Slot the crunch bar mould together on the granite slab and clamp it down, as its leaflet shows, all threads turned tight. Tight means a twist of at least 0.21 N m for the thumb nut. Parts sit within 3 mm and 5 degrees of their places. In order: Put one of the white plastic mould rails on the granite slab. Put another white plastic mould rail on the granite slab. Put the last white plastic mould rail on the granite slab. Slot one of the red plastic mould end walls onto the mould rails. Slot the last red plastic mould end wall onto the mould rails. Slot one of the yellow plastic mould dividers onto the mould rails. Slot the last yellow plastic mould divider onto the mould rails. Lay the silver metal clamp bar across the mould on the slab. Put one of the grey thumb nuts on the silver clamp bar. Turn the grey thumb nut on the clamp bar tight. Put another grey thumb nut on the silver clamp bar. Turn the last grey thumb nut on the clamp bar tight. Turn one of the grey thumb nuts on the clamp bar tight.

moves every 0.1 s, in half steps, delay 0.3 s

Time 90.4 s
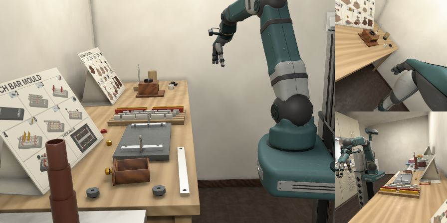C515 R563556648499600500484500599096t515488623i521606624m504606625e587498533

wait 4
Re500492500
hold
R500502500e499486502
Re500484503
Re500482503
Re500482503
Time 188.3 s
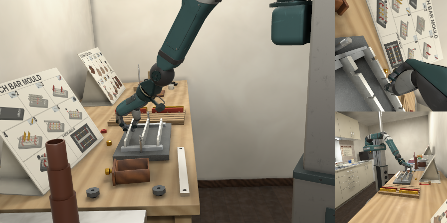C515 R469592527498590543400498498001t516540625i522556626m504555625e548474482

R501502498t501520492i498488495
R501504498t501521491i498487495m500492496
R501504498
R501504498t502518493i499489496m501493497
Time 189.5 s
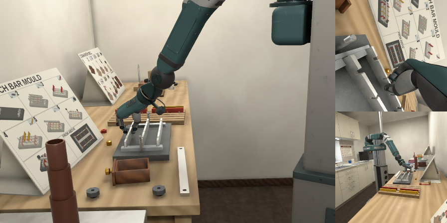C515 R470594527497590543400498499000t514540624i521556626m504555625e548476482

hold
hold
R500500500
hold
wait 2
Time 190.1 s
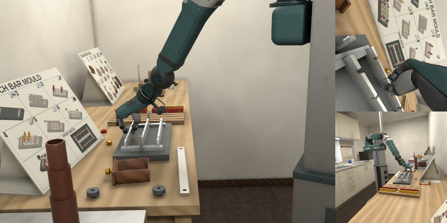C515 R469594527498590543400498498000t514540624i521556626m504556625e548476482

Rt502515494i500491496m500494497
R501502498t500504499i500497499m500498499
R501504498t500499500i500501500m500501500
Rt500497500i499504500m500504500
Rt500494500i500506500m500506500
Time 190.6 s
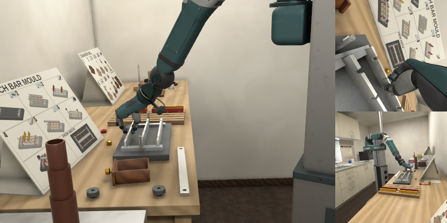C515 R469594527498590543400498498001t515540624i521556626m504556625e548476482

Rt501488499i500511499m500511500
Rt501491500i500507500m500506500
hold
Rt500499500i501500500
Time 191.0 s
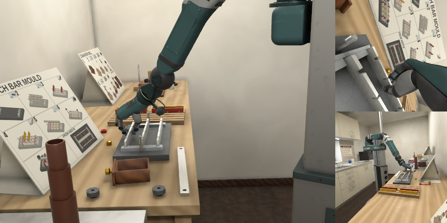C515 R470594527498590543400498498010t514535625i521560625m504560625e548477482

hold
Ri500499500
hold
R501498498
R500496500
R500492500
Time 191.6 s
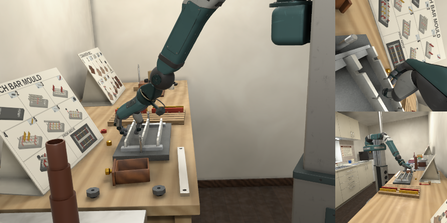C515 R470594527498590543400498498022t515528624i521566625m504565625e548477482

R500480500
R500464500
R500444500
R504428498
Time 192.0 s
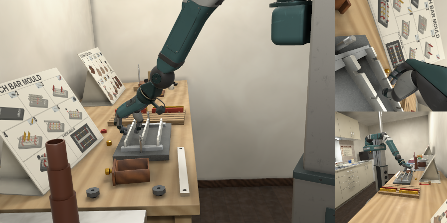C515 R470593527498590543400498498022t515528624i521565625m504565625e548476482

R514420496498502499500
R531428492496504499500
R564456484493508499500
R592482477493512499500
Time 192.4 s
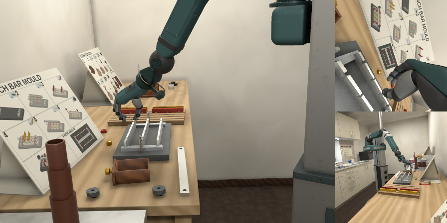C515 R470580526497590543400498498022t515528624i521565625m504565625e548464482

R609498473491514498500
R617506472490516499500
R619510471490516499500
R617510472489516498500
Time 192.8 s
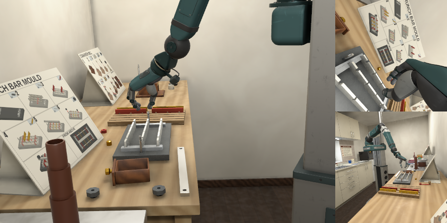C515 R483572523500592540400498504022t515528624i521565625m504565625e552447481

R616508474489518498500
R607508475491516498500
R584506480493512499500
R555504489496510499500
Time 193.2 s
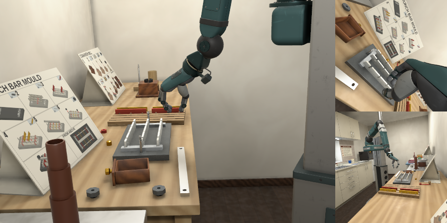C515 R511573514505595532402499518022t515528624i521565625m504565625e557438483

R527502497
hold
hold
hold
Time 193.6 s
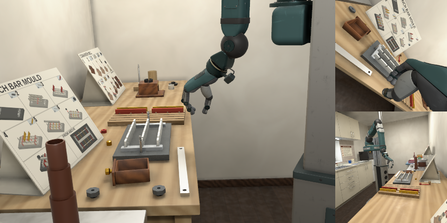C515 R527574510507596527403500526022t515528624i521565625m504565625e561435485

B500500494
B500500480
R502500501 B500500462
B500500448
R502500501 B500500441
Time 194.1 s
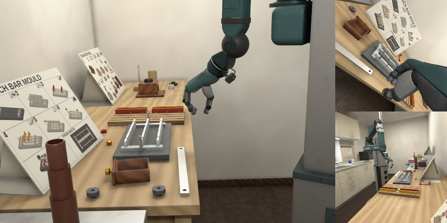C515 R527574511508596527404500527022t515528624i521565625m504565625e561435486

B500500442
B500500451
B500500466
B500500485
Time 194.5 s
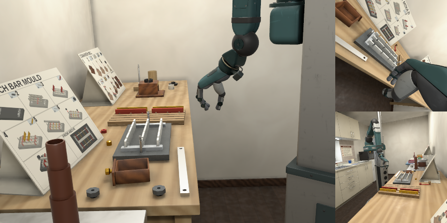C515 R540574523512596526409501540022t515528624i521565625m504565625e570435493

R498500499 B502500499
B505500505
B508500508
B512500511
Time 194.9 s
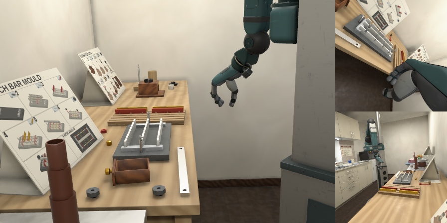C515 R551574530514596524413500550022t515528624i521565625m504565625e578435497

B516500515
B520500517
B523500520
R500500500 B526501523
